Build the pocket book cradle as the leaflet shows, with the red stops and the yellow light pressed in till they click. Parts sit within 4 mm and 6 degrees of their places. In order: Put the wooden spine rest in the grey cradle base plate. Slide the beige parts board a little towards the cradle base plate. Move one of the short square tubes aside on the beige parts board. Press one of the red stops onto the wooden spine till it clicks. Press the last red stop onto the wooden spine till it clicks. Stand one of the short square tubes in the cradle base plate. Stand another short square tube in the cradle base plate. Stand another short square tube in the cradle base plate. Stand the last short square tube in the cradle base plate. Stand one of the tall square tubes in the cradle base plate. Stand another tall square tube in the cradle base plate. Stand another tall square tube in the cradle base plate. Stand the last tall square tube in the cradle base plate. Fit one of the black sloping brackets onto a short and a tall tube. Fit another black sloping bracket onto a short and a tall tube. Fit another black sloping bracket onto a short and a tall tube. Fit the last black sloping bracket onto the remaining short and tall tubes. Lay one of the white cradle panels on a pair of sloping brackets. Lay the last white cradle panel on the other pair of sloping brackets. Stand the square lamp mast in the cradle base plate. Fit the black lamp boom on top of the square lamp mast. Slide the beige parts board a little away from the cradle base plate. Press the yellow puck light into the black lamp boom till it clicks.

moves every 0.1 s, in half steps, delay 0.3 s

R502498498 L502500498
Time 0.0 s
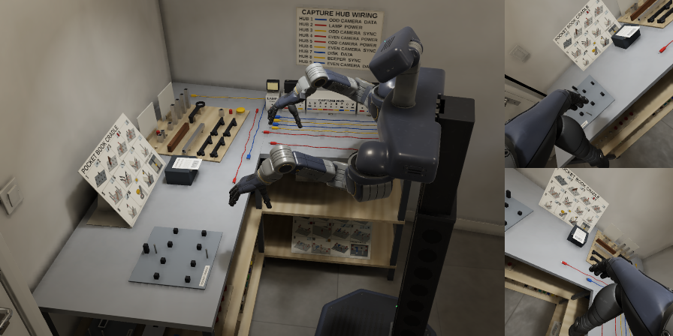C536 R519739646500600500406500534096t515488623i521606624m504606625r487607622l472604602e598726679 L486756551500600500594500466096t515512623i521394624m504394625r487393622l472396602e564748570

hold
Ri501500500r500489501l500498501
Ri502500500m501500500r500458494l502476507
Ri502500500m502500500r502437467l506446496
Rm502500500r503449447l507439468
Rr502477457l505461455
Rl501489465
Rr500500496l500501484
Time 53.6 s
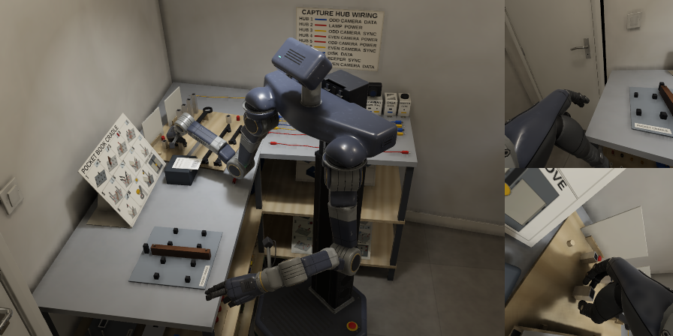C536 R400803715522589541413499550029t515525624i524569625m506569625r491540560l478540554e473786646 L466784483455580538586528543096t515512623i523394624m506394625r490460566l479461560e559792518

R500452500500502500500t500498500i500502500m500501500
R496444503499508504500r500500502l501500501
R493448507498516509500r500500502
R489468514496524513500
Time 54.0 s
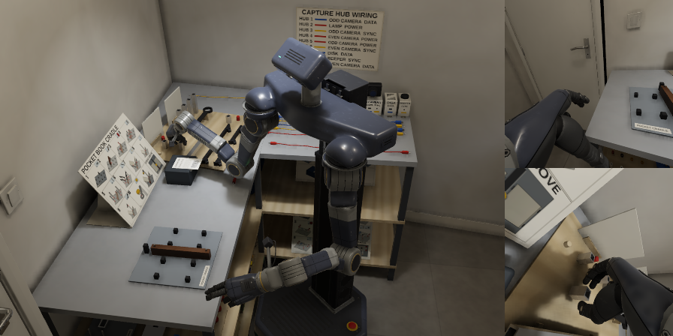C536 R400800715522589541413499550030t515524624i524569625m506570625r491540563l478539558e473786646 L466784483455580538586528543096t515512623i523394624m506394625r490460566l479461560e559792518

R485490517493530516500r500500502
R485498517493532516500
R485496517493532516500
R485496517493532518500
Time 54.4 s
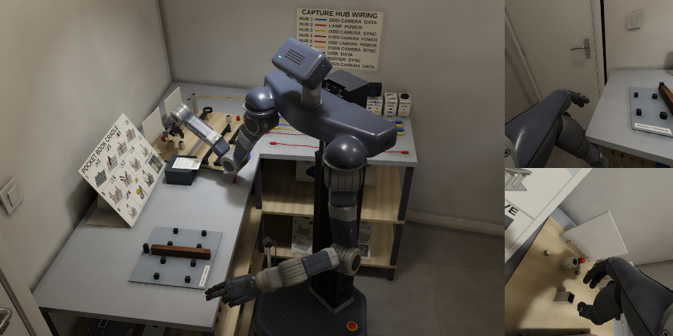C536 R398791717521591536421494562033t515523624i524571625m506571625r491540565l479539559e467782649 L466784483455580538586528543096t515512623i523394624m506394625r490460566l479461560e559792518

R487498517495532517500
R485498517495530517500
R485498517493530518500
R485496517493532518500
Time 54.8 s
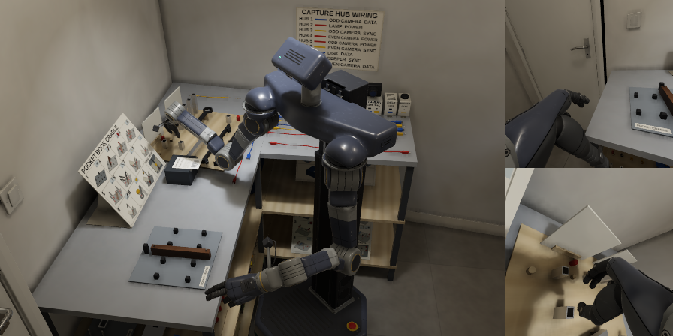C536 R394791721517595526440489579033t515523624i524571625m506571625r491540566l479539559e462779651 L466784483455580538586528543096t515512623i523394624m506394625r490460566l479461560e559792518

R487496517493532516500
R487496517493532516500
R487498517495532517500
R487498517495532517500
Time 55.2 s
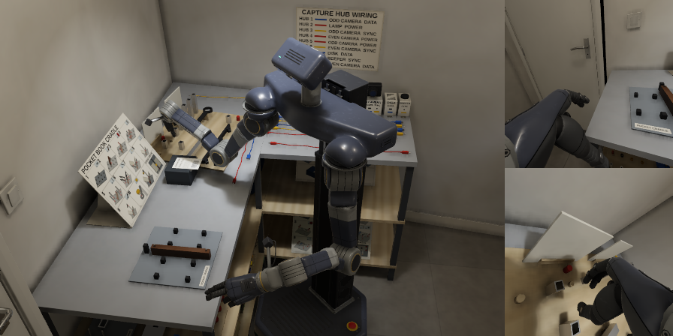C536 R390791724510598518462487592033t515523624i524571625m506571625r491540566l479539559e457775652 L466784483455580538586528543096t515512623i523394624m506394625r490460566l479461560e559792518

R487498515493532518500e480474514
R487496515493532518500
R487498517493532518500
R487498517493530518500
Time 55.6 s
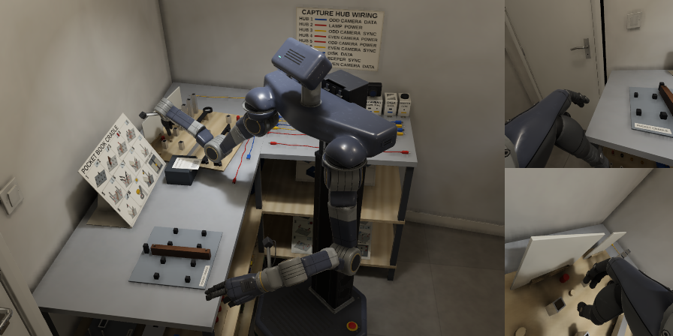C536 R386791728501599512487489598033t515523624i524571625m506571625r491540566l479539559e451770653 L466784483455580538586528543096t515512623i523394624m506394625r490460566l479461560e559792518

R487496517495530515500
R487496515493532516500
R489500514493530516500
R490512512496524513500
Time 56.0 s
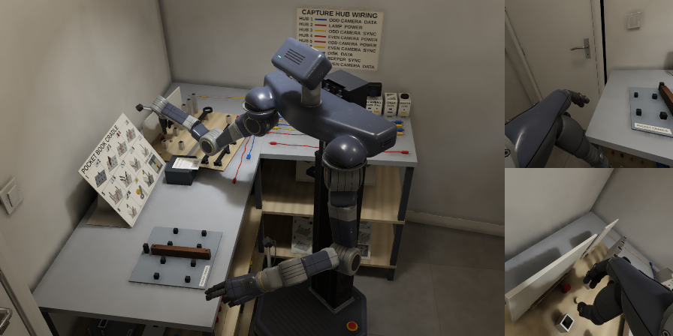C536 R382791732490599508512493599033t515523624i524571625m506571625r491540566l479539559e447764656 L466784483455580538586528543096t515512623i523394624m506394625r490460566l479461560e559792518

R492522510498516509500
R495516505
hold
R502498500
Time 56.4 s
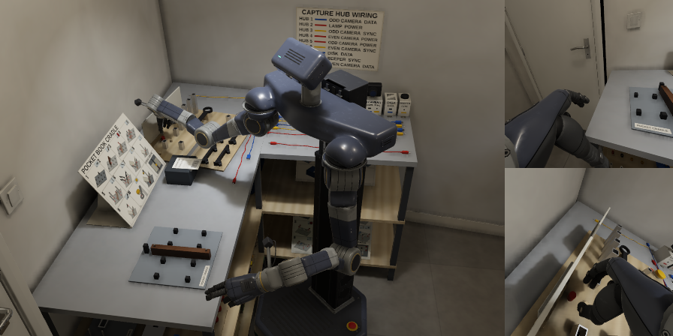C536 R379794734482598507532500595033t515523624i524571625m506571625r491540566l479539559e443756658 L466784483455580538586528543096t515512623i523394624m506394625r490460566l479461560e559792518

hold
R502502500
R498518500500500502500
R494534501
R494536501
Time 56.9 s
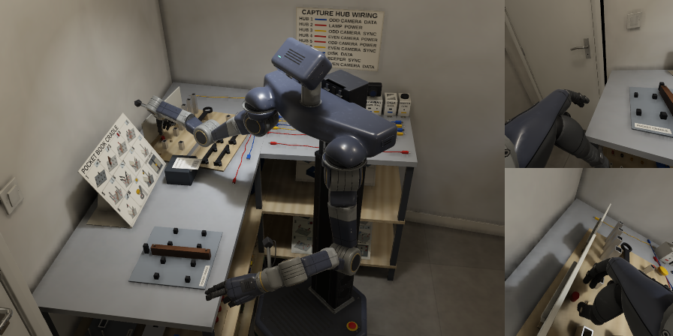C536 R378795735481598506533500594034t515523624i524571625m506571625r491540566l479539559e442755659 L466784483455580538586528543096t515512623i523394624m506394625r490460566l479461560e559792518

R494530501
R496524501
R498520500
R500512500
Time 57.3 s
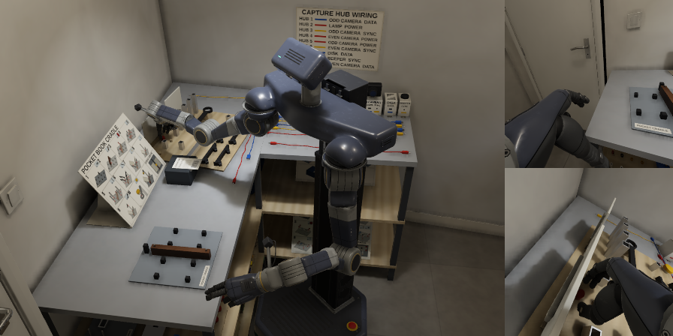C536 R377801735480598507533500594034t515523624i524571625m506571625r491540566l479539559e442754659 L466784483455580538586528543096t515512623i523394624m506394625r490460566l479461560e559792518

hold
R502498500
Rt500503500i500497500m500497500
Rt500511500i500489500m500489500
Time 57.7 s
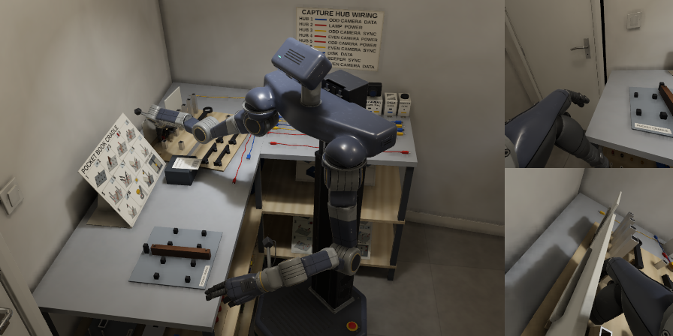C536 R376806736480598507533500594034t515523624i524571625m506571625r491540566l479539559e441752660 L466784483455580538586528543096t515512623i523394624m506394625r490460566l479461560e559792518

Rm500489500
Rt500510500i500490500m500490500
Rt500503499i499499499m500499499r499500499
Rt501509497i499497499m500497498r499500497l500500498
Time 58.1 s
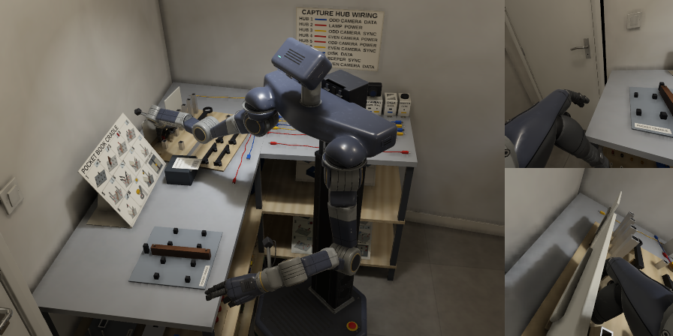C536 R376806736480598507533500594026t515526624i524568625m506567625r491540566l479539559e441751660 L466784483455580538586528543096t515512623i523394624m506394625r490460566l479461560e559792518

Rt502516494i498494497m500494496r500500497
Rt502516494i499492497m500492496r500500497l501500497
R504496499t501515495i498491497m500491497r500500497
R504486499r500500497l501501498
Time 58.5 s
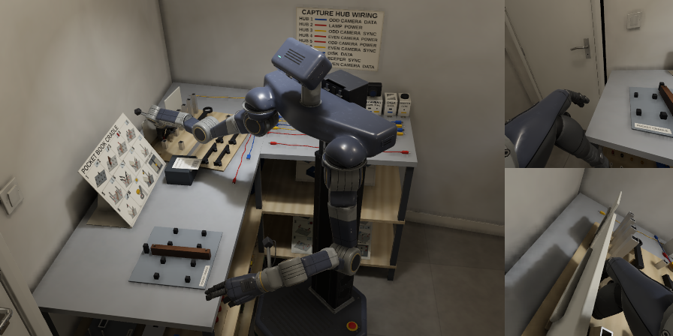C536 R376806736480598507533500594012t515533624i524561625m506560625r490540565l479539559e441751660 L466784483455580538586528543096t515512623i523394624m506394625r490460566l479461560e559792518

R502474500m499492497r500500497l500500498
R502464500r500500497l500500498
R502460500
R504474499r500501497l500501498
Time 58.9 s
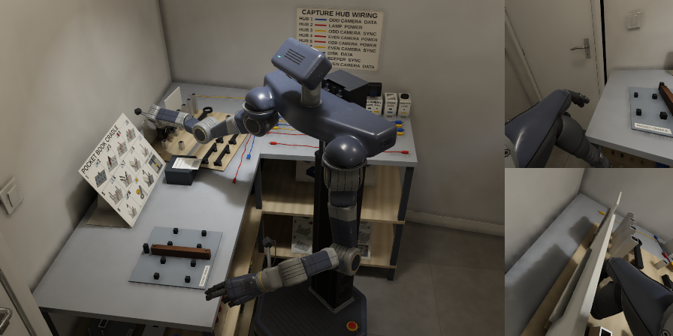C536 R376805736480598507533500594010t515535623i523561625m507559625r490540562l479540556e441752660 L466784483455580538586528543096t515512623i523394624m506394625r490460566l479461560e559792518

hold
hold
Ri499491497r500501499l500501499
R502492500
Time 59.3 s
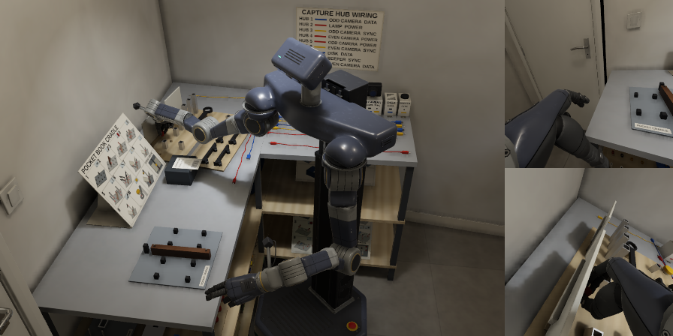C536 R375799736480598507533500594010t515535623i523561625m506559624r490540559l479540554e441752660 L466784483455580538586528543096t515512623i523394624m506394625r490460566l479461560e559792518

R504460497
R504430491500500502500t500515495r499501499l500501499
R508432466503494504500
R512448437503488506500
